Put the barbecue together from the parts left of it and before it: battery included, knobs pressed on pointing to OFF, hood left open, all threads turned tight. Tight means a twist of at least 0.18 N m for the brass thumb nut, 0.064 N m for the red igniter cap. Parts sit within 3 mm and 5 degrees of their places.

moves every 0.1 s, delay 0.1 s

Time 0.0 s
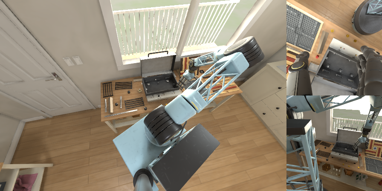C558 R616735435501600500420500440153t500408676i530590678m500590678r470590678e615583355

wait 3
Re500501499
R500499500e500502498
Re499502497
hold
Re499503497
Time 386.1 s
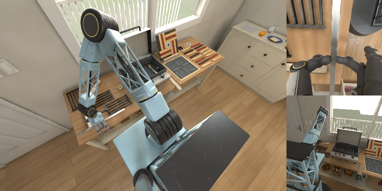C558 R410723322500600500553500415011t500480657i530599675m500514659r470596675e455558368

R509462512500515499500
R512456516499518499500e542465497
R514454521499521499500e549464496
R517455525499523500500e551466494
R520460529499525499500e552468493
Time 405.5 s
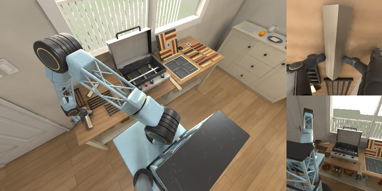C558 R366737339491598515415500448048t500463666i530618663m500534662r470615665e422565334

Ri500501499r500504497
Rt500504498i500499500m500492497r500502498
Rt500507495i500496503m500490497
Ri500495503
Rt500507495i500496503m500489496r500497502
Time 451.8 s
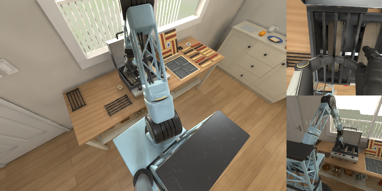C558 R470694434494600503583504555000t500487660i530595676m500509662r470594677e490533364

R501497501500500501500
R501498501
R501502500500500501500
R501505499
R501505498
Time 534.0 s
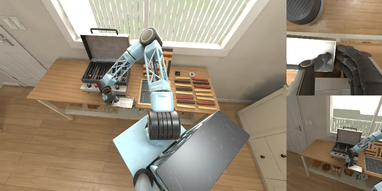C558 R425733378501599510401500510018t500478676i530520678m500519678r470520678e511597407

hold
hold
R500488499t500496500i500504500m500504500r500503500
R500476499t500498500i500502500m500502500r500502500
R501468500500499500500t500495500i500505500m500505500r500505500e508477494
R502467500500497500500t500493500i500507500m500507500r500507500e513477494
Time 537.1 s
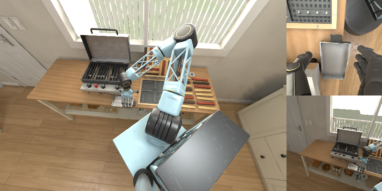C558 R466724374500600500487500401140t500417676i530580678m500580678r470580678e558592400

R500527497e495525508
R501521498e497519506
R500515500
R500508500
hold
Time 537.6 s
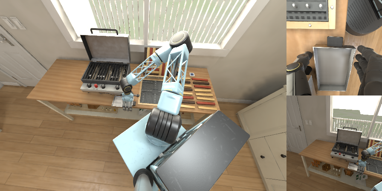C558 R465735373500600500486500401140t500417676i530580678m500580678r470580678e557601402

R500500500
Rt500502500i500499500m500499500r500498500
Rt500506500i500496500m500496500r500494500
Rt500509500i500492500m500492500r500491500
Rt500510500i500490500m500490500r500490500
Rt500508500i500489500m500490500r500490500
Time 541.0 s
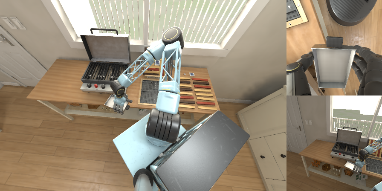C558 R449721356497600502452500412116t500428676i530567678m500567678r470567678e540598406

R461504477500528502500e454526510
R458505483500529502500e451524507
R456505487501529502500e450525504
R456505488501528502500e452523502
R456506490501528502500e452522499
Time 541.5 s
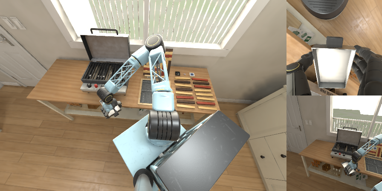C558 R427724347496600505414500449116t500428676i530567678m500567678r470567678e514611409

R457506493501527502500e454521496
R459507497501525501500e460519496
R461507502501523501500e464517494
R464507504501522501500e467515493
R467507504502520501500e470513493
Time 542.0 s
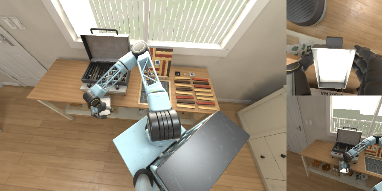C558 R406728347499600509400500493116t500428676i530567678m500567678r470567678e493621407

R474505503502515501500e478510495
R482503502501510501500
R491500502501505501500
R497501501
hold
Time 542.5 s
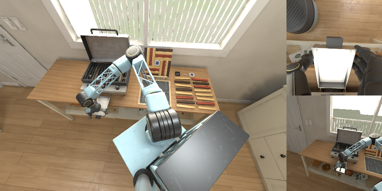C558 R397731348500599510400499510116t500428676i530567678m500567678r470567678e485625406

hold
R503499508500498500500
R505499516500496500500
R506499519500495500500
R505499517501495500500e513498503
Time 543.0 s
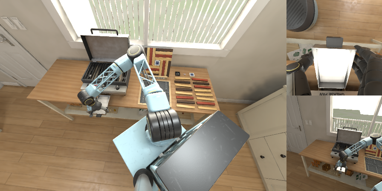C558 R399731353499600510400499505116t500428676i530567678m500567678r470567678e489623407

R503499514
R502499511
R502498509
R504500507
R503499507500501500500
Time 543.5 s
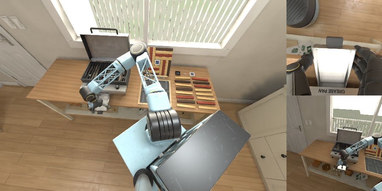C558 R400729359499599511400499502116t500428676i530567678m500567678r470567678e494621408

R502499507
R500499508500502500500
R498500510501503500500
R497500511501504500500e502502501
R497499510500504500500
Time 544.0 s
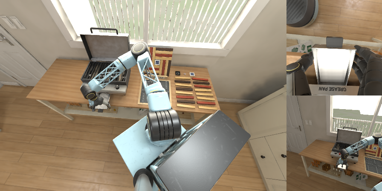C558 R400730363499599511400499505116t500428676i530567678m500567678r470567678e496621408

R496499510500504500500
R496500509
R497499505501502500500
hold
hold
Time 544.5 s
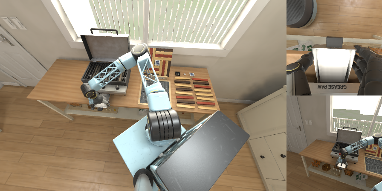C558 R398731367500599511400499509116t500428676i530567678m500567678r470567678e495622408

hold
R501500509
R501500519e510503502
R502500524e511502502
R502500523
R502499522
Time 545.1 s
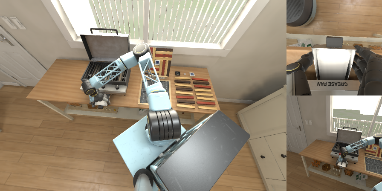C558 R399730374500599510400499509116t500428676i530567678m500567678r470567678e499622408

R502501521
R502501519
R501501514e506503501
R501500508e505503501
R501500503e501500500
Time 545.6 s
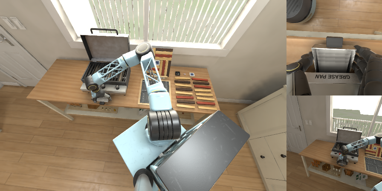C558 R400731384500599510400499509116t500428676i530567678m500567678r470567678e503622409

hold
hold
hold
hold
R500499499
R499499499
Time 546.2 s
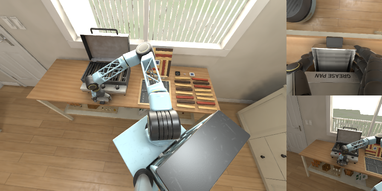C558 R400731384500599511400499509116t500428676i530567678m500567678r470567678e503622409

hold
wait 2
R500500500500500500500t500511501i500493500m500493500r500493500
Rt500501500i500500501m500500501r500500501
Rt500499500i500501500m500501500r500501500
Ri500501500m500501500r500501500
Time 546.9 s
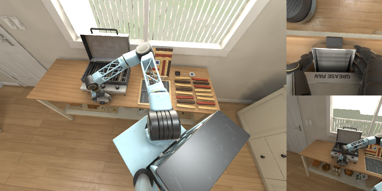C558 R399731384500599510400499509118t500427676i530568678m500568679r470568678e503622409

Rm500501500
Rt500499500i500501500r500501500
Rt500496500i500505500m500505500r500505500
Rt500492500i500509500m500508500r500509500
Rt500495500i500507500m500506500r500507500
Rt500498500
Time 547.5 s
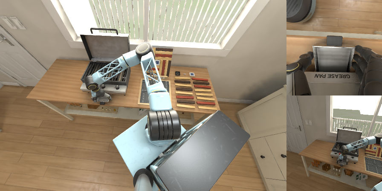C558 R399731384500599511400499509131t500421676i530575678m500575679r470575678e502622409

hold
Rt500501500m500501499
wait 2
R499499487497499500500
R498499474495497500500e496507501
R496499464494495500500e491508500
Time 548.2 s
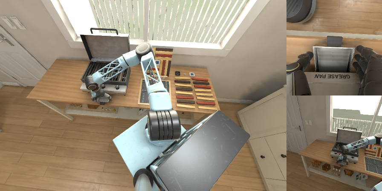C558 R399731380500600508400499508133t500421676i530577678m500577678r470577678e502623409

R493500461494493500500e487508499
R484500462495490499500e477508497
R476500467497487499500e469506494
R468500474499485500500e462504491
R465499482500486500500e463503490
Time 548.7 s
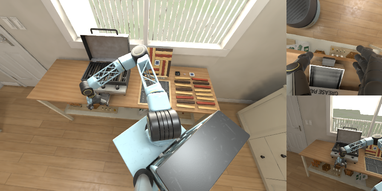C558 R391731362501600500400501490133t500421676i530577678m500577678r470577678e489626406

R469499493500488500500e473504492
R477499504500492501500
R488499514500496501500
R497499520
R502499525e512499504
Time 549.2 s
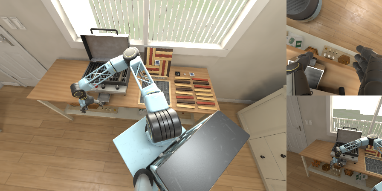C558 R379731362501600500403501475133t500421676i530577678m500577678r470577678e481627404

R503499528e514500505
R503499527e514500504
R502498526e512499504
R503498524e511500503
R503499520
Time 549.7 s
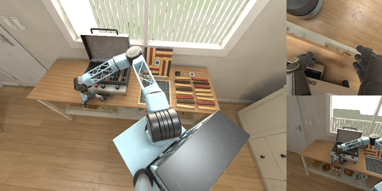C558 R380730376500600500403500475133t500421676i530577678m500577678r470577678e487627406

R502499515
R501500511
R501500509
R501500508
R500500505
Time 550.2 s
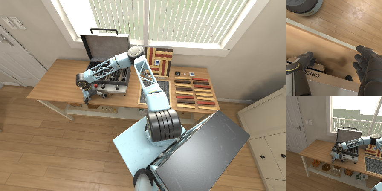C558 R381730383500600500403500475133t500421676i530577678m500577678r470577678e489626406

R500500503t500499500
hold
Rt500498500
R500499501
R499498493
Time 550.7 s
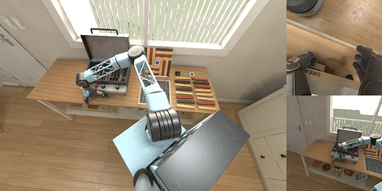C558 R381730383500600500403500476132t500422676i530577678m500577678r470577678e489626407

R499495485e496500499
R499484483e497493499
R498471486t500502499i500499499m500497500r500498500e498484499
R499458490t500506500i500496500m500494500r500494500e500477499
R500450494t500509500i500493500m500491500r500491500e505474500
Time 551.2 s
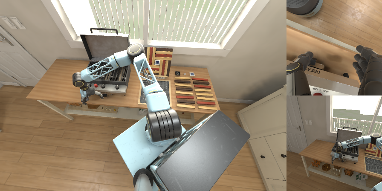C558 R380718376500600501403500475128t500423676i530575678m500574678r470575678e488619406

R500447501t500510500i500490500m500490500r500490500e508471500
R501447507t500509500i500489500m500489500r500489500e507472499
R501448509t500507500i500489500m500489500r500489500e508471498
R501448511t500506500i500489500m500489500r500489500e507471497
R501448511t500507500i500489500m500489500r500489500e507474497
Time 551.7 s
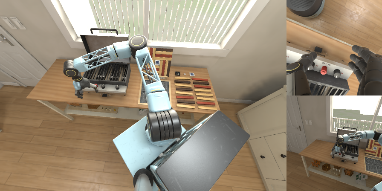C558 R381690379500600501403500475101t500434676i530559678m500558678r470558678e492604405

R501451511t500508500i500489500m500489500r500489500e507477497
R501461509t500509500i500489500m500488500r500489500e505481497
R501472506t500509500i500488500m500489500r500489500e503486497
R500485503t500510500i500495500m500495500r500495500
Rt500510500i500495500m500497500r500496500
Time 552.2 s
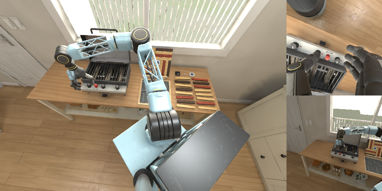C558 R381672383500600500403500475074t500446676i530544678m500542678r470543678e495595404

Rt500510500
Rt500501500i500498500
R500500500t500507499i500494500m500494500r500494500
Rt500502500i500499500m500499500r500499500
Ri500499500r500499500
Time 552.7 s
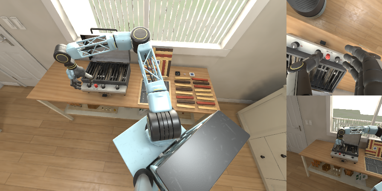C558 R381672383500600500403500475061t500455676i530539678m500539678r470539678e494595404

Rt500509498i500497499m500497499r500497499
Rt500517497i500492499m500492499r500492499
Rt500521495i500490498m500490498r500491498
Rt500517496m500493499
hold
Rt500504499i500499500
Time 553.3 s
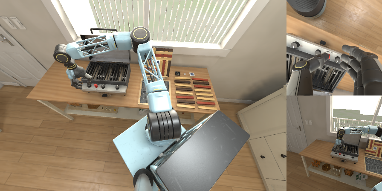C558 R381672383500600500403500475032t500475671i530530676m500530676r470530676e494595404

Rt500501500r500499500
hold
hold
hold
hold
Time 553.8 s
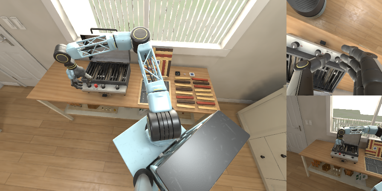C558 R381672383500600500403500475029t500477671i530530676m500530676r470529676e494595404

done
